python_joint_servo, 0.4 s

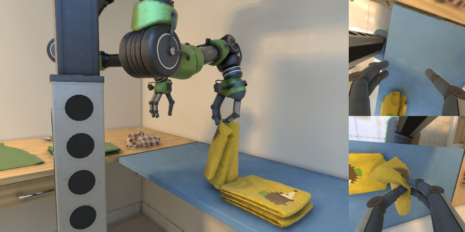R joints -24 -18 123 -24 -107 -91, 321 -120 1029, -9 27 -96, -28 92 28, 0, tips 0 -7 144, 12 7 147, -12 11 146. L joints -25 -42 135 -31 -66 -128, 253 197 1027, -1 0 -100, 93 37 0, 76, tips 0 47 146, 12 -45 147, -12 -46 147. Torso joints 833. Base. Camera -178 -701 1133, 48 87 -12, 88 -48 2
right.servo_j([-0.411, -0.307, 2.153, -0.426, -1.869, -1.583])
right.gripper.move(0.000)
right.move_thumb(0.000, -0.007, 0.144)
right.move_index(0.012, 0.007, 0.147)
right.move_middle(-0.012, 0.011, 0.146)
left.servo_j([-0.438, -0.738, 2.356, -0.533, -1.158, -2.227])
left.gripper.move(0.076)
left.move_thumb(0.000, 0.047, 0.146)
left.move_index(0.012, -0.045, 0.147)
left.move_middle(-0.012, -0.046, 0.147)
torso.move(0.833)
base.move(0.000, 0.000, 0.000)

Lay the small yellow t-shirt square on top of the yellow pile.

right.servo_j([-0.347, -0.313, 2.153, -0.419, -1.856, -1.578])
right.move_thumb(0.000, 0.006, 0.138)
right.move_index(0.012, -0.005, 0.141)
right.move_middle(-0.012, 0.000, 0.142)
left.move_index(0.012, -0.046, 0.147)
left.move_middle(-0.012, -0.046, 0.146)
